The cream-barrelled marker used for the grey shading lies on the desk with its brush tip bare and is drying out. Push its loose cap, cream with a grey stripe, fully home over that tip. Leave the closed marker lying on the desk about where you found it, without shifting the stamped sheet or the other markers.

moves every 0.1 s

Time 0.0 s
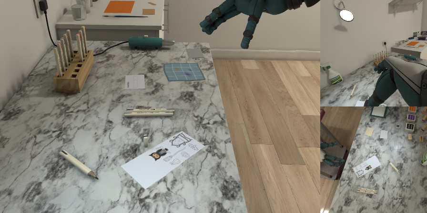C534 R533563418439567458440495580096t515488623i521606624m504606625r487607622e644464393

R501498499
Rm500498500
Ri498500500m500481499r500489501
Ri496500500m500456485r500458494
Ri495500500m502444462r502436467
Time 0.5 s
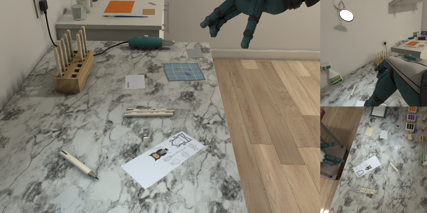C534 R533563418439567458440496580086t515488623i518605624m504573618r487578620e645464393

Rm502458456r503448447
Ri498500500m502482468r502477457
Rm501496486r501496478
Rm500499494r500499493
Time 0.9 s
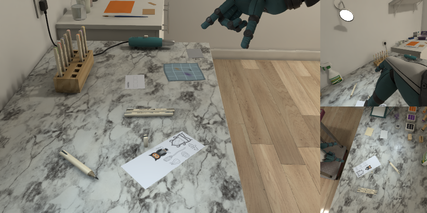C534 R533563418439567458440496580072t515488623i516605624m506544578r490540571e645464393

Rt500501500i500499500m500500496r500500495
R501499499t500512501i499489501m500500497r500501496
R500500499501499500500t500514501i500488501
R497500498501497499500t500514499i500485495
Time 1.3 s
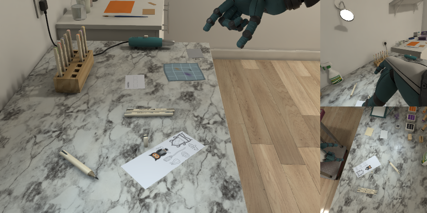C534 R533564418440568458439495579054t515500624i515594625m506544575r490540566e644464393

R494501497502495498500t500511493i500487488
R490502497503494496500t500513485i500486483
R487504496504492495500t501510485i501489488
R483505494505489495500t501511489i501490494
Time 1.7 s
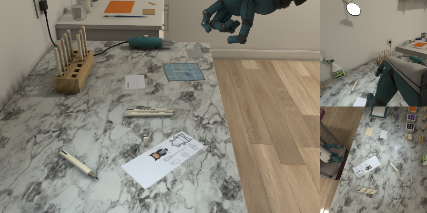C534 R528566417448573455431496573030t516515610i516576608m506544575r490540566e640465395

R479506493506487494500t501509496i501497500
R475508492507485493500t500507497i501496498m500500498r500500499
R472511491509484493500t500504499i500496500m500500499r501500500
R470512490510483493500t500501499r500500501
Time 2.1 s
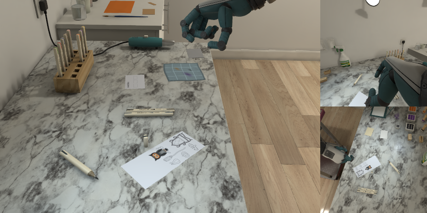C534 R518570414466582454417496556019t516523606i517570607m506544573r490540566e628467399

R469513488510482494500m500500501r500500501
R469514488511482495500t500502500i500499500
R468515487511482495500t501507498i502492497m500500499r500500498
R468515487511482496500t500501500i500499499m500500501r500500499
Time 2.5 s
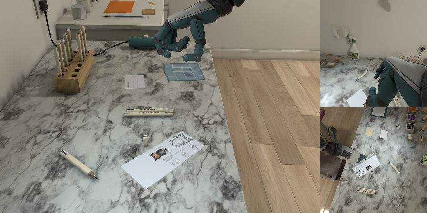C534 R505577410484591461406497533013t517527605i518565607m506544574r490540566e614471403

R468516487512482496500t501505499i501495498m500500499r500500498
R469517486512482497500t500498501i499504501m500500501r500500501
R469517486512482498500
R469518487512483499500
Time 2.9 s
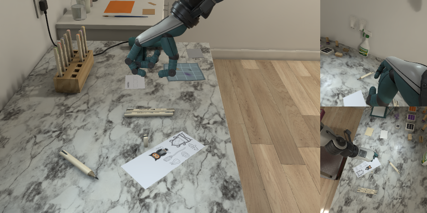C534 R492585405496597474400498507015t517526606i517568607m506544574r490540566e598478402

R470519487512483500500
R471520486512482501500
R471521487512482502500
R472521487512483502500
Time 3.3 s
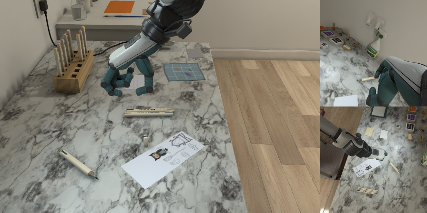C534 R480594401500600490402498482016t517525606i517569607m506544574r490540566e584487400

R473522488511483503500
R474524488511482503500
R475526489511482504500e474527506
R476527489511482505500
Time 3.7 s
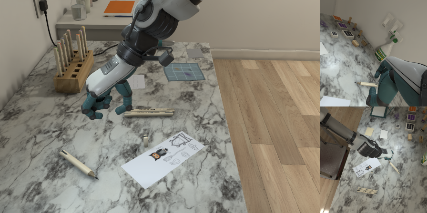C534 R469605397496600506410499457016t517525606i517569607m506544574r490540566e573497400

R477527492511483506500
R479528492510484506500
R480530492509484507500
R483531494508485507500
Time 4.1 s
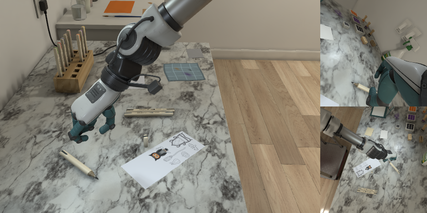C534 R459618395485597518422500437016t517525606i517569607m506544574r490540566e564508403

R486530496507487506500
R489529497505489505500e486529520
R490528499504491504500e487529521
R493525500503494503500e490525518
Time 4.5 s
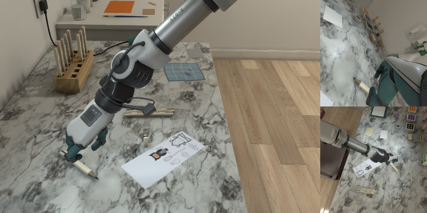C534 R454630395476595522432500426016t517525606i517569607m506544574r490540566e558520411

R496519499502496503500e492520512
R498514501501498502500e495515508
R499508500e496510505
R500502500
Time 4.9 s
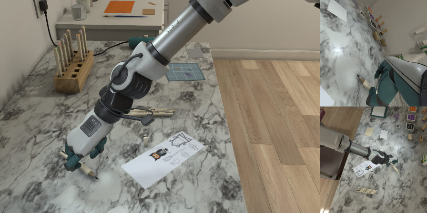C534 R453636395474594523434500425016t517525606i517569607m506544574r490540566e556526414

R501500500
hold
hold
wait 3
R501496498
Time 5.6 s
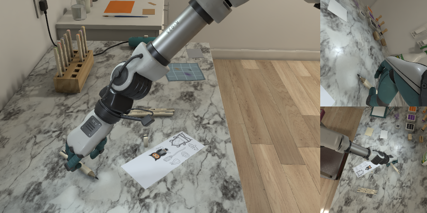C534 R453636395474594523434500425016t517525606i517569607m506544574r490540566e556526415

hold
hold
hold
R501502499
R500505500500499500500
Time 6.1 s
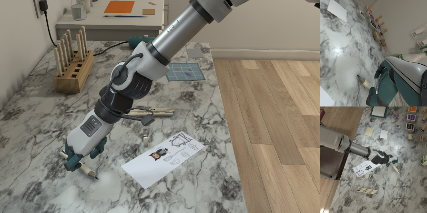C534 R453636395474594523434500425016t517525606i517569607m506544574r490540566e556526414

R498509501
R498511501
R498511501
R498510501
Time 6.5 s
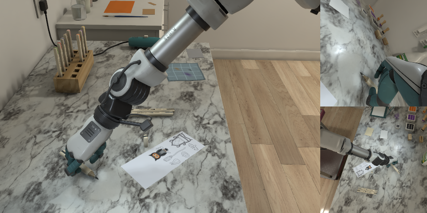C534 R452641395474594522435500424016t517525606i517569607m506544574r490540566e554530416

R498508501
R499505501
R499503501
hold
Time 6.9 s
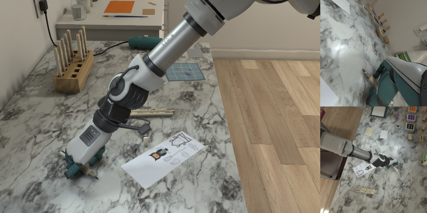C534 R451644396474594522435500424016t517525606i517568607m506544574r490540566e553533416

R500500499i500500501
Rt500505500i500496501
hold
Ri500496501
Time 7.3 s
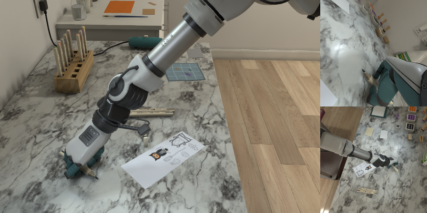C534 R451644396474594522435500424010t517529606i518565607m506544574r490540566e553533416

Rt501502500i501496501
Ri500496501
Rt500502500i500496500
Rt500503500i500496500
Rt500503500i501496501
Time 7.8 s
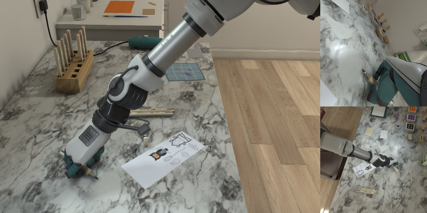C534 R451644396474594522435500424006t518531606i518561607m506544574r490540566e553533416

Rt500499500i500500501
Rt500501499i500498499m500500498r500500499
Rt500502498m500500497r500500497
Rt501504498i501497499m500500497
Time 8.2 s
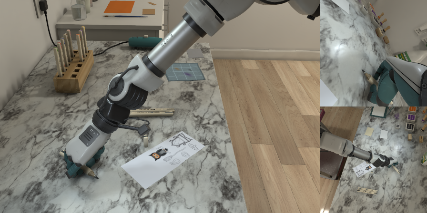C534 R451644396474594522435500424004t517532606i518560607m506544573r490540565e553533416

Rm500500497r500500497
Ri500496499m500500497r500500497
Rm500500497
Rm500500497r500500497
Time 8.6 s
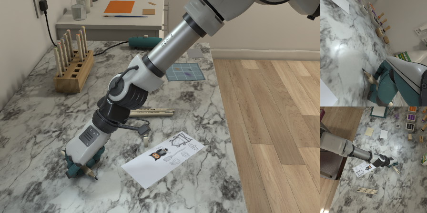C534 R451644396474594522435500424004t518533606i518560607m506544569r490540561e553533416

R502497500
R501494499m500500497r500501498
R501492498498501499500t499502499r500501498
R501490496495503498500t499501500i500498499r500501499
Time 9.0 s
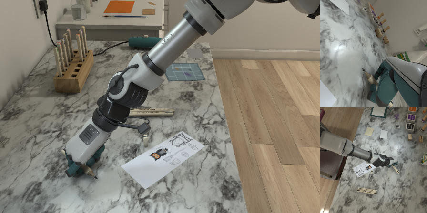C534 R451642396474594521435499424004t518533606i518560607m506544566r490541559e553532415

R501487495490506496500m500500501r500501501
R500483493484509494500m500500502r500500502
R500479491479511493500e502500508
R500477491476513492500e503501513
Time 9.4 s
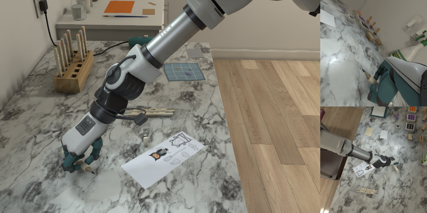C534 R451637393483598504426490433004t518533606i518560607m506544567r490542560e554531416

R499476493474514491500
R498478495474513491500
R498479498473514491500
R498481499473514490500
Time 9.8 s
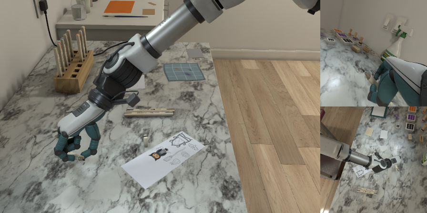C534 R450628389493595470413479455004t518533606i518560607m506544567r490541560e555532422

R498483502473514490500e502512521
R497485504472515490500
R498487508471516490500
R498490507471515491500
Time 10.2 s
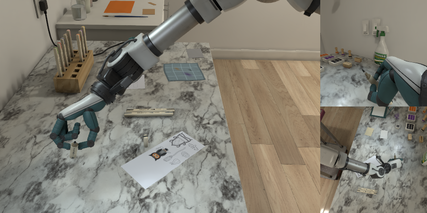C534 R449622390496577437403481483004t518533606i518560607m506544567r490541560e557536430

R499494510471515490500
R499496511472515490500
R500499510475514491500e506521524
R501501510478512493500
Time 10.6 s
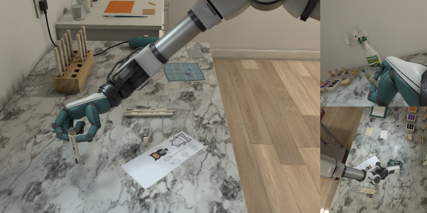C534 R448619393488548413401493509004t518533606i518560607m506544567r490541560e559543440

R502501507484508495500
R501500503491505497500
R501499500496502499500
R501499500
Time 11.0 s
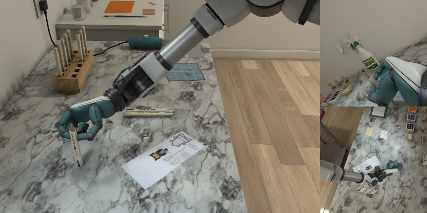C534 R448620395483535408402500518004t517533606i518560607m506544567r490541560e560547444

hold
R501498499500500500500
hold
R501500499499500500500
R501501499499500501500
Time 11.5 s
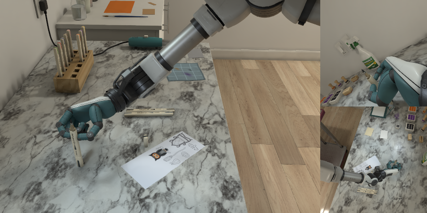C534 R448620395483534407402500518004t517533606i518560607m506544567r490541560e560548444

R501501499499500501500
R501500500
R501500499
R501501499
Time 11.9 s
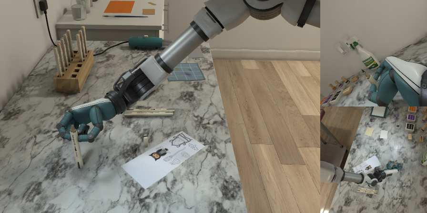C534 R448621396483533407402500518004t517533606i518560607m506544567r490541560e560549445

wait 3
Rt500501500i500499500
Rt499500500i500499500
Rt500498500i500502500
Rt500495501i500504500
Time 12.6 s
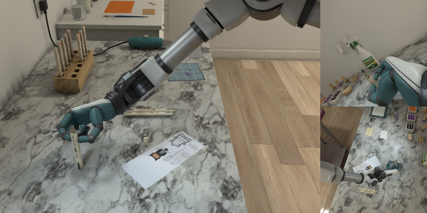C534 R448621396483533407402500518006t517531607i518561608m506544567r490541560e560549445

Rt500493501i499507500m500500502r500500502
Rt500495500m500500504r500499504
Rt500498499m500500505r500499504
Rm500500504r500499503
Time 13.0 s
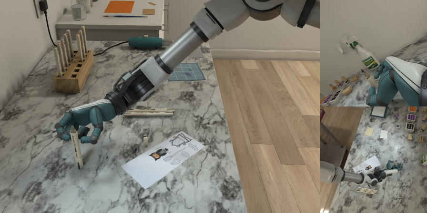C534 R448621395483533407402500518015t518526607i517567608m506544572r490540564e560549445

R501498501t499497500i499504500m500500503r500500502
R502497504
R503494509t499493501i499507500r500500501
R503491514t499495500m500500501
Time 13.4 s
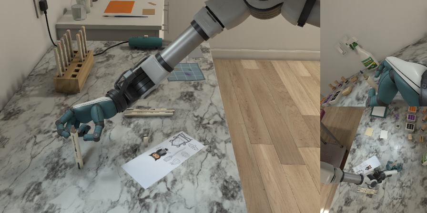C534 R449620398483533407402500518023t516521607i516573608m506544574r490540565e561549446

R504489518t499494500i499506500
R505487521
R506486521
R505486519
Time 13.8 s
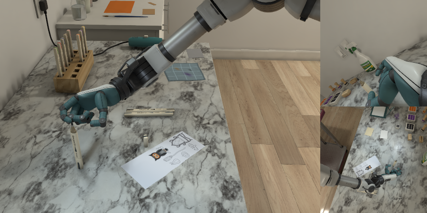C534 R450616407483533407402499518029t516516607i516578608m506544574r490540566e563545448

R503489514
R502494505
R501497500
hold
hold
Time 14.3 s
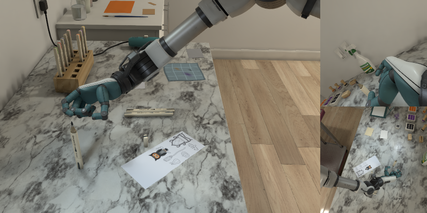C534 R451614409483533407402499518029t516516607i516578608m506544574r490540566e564544448

Rt501499501i500501502
R501498499t502495508i499507510
Rt502487515i499517516
Rt498478515i499522513
Rt498479508i501516506
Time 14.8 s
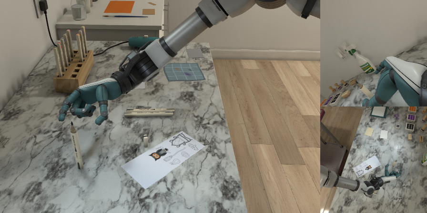C534 R451614410483533407402500518058t516499624i514599624m506544574r490540566e564544448

Rt499486502i501508501
Rt500494499i501504499
Rt499497499
hold
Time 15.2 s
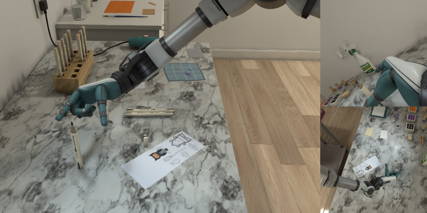C534 R451614409483533407402500518069t515488623i515602625m506544574r490540566e564544448

Rt499514501i499490500
R503498500t500515501i500489500
R505499501502499500500i500489500
R508499503503498500500t500509500i500490500
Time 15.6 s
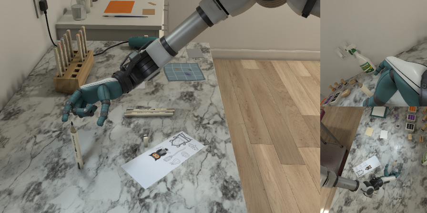C534 R452614410483534407402499517049t515503624i515590625m506544574r490540566e564543449

R512499505505496499500t500513500i500488500e504494503
R516499508506495499500t500513500i500488500
R519500510507495499500t500510500i500489500
R521501510508495499500t500509500i500489500
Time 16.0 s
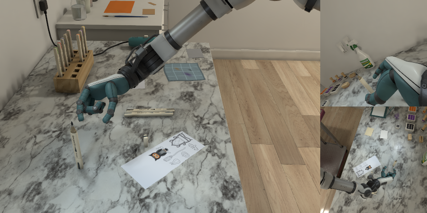C534 R459615414490542410401500511028t515517624i515575626m506544574r490540566e567539450

R522500511508494499500t500509500i500495500
R522500511508494499500t500504500i500498500
R522500512508494500500t500502499i500494499m500500499
R522501511508494500500t500502500i500497500m499500500
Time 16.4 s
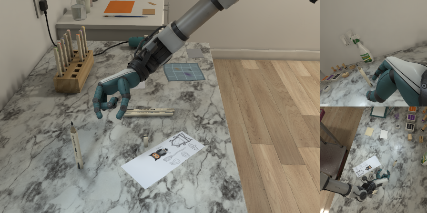C534 R468617419497552415400499503018t515523624i515569625m506544574r490540566e570533450

R522502511508494500500t500503499i500496499m500500499
R522503511508494500500t500502500i500501500m500500501
R522503511509494500500t500503500i500496500m501500500e507491503
R521504510509494500500t500498501i499502501m500500501
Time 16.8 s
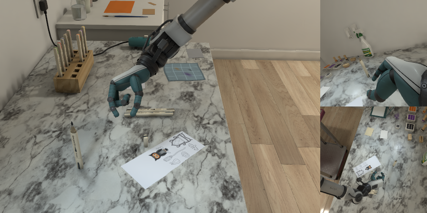C534 R476619424504562421400500495014t515526624i515567625m507543574r490540566e573528451

R521506508508494501500t500503500i500496500m500500499
R520508507508494501500t500499500i500502500m499500500
R518510505508494501500
R515512502508494501500m500500501
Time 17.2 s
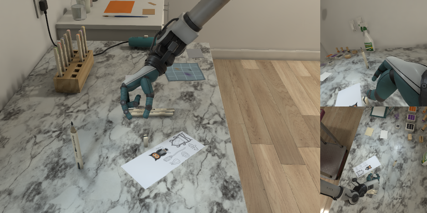C534 R484623427509570429401499487016t515525624i515568625m506543574r490540566e575525452

R513514500507495500500
R509514497505497500500
R505511496
R502506496501499500500
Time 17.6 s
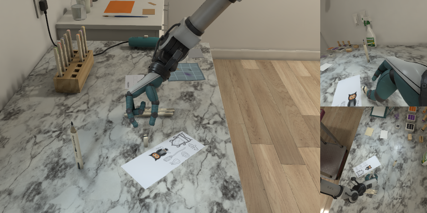C534 R487629426511574434401500483016t515525624i515569625m506543575r490540566e574526451

R501502498
R501500498
hold
R501498499
hold
R501499498
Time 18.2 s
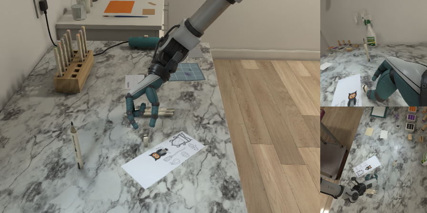C534 R487630426512574434402500482016t515525624i515569625m506543575r490540566e574526451

R501501496
R502504493
R503507491500501501500e501505505
R503509490e501506505
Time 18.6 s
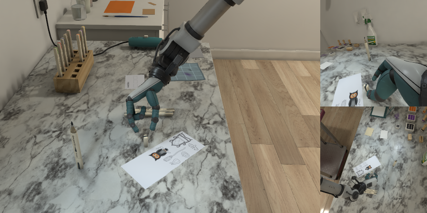C534 R488632424511574434401500483016t515525624i515569625m506543575r490540566e573527452

R503509491e499507503
R502508490e498506501
R502507491
R502505494t500505500i500495500
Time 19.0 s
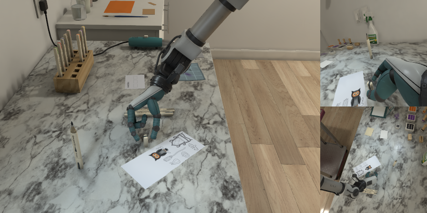C534 R488636420511574434401499483016t515525624i515569625m506543575r490540566e573530452

R502503496
R501501497i500495500
Rt500504500i500495500
Rt500503500i500495500
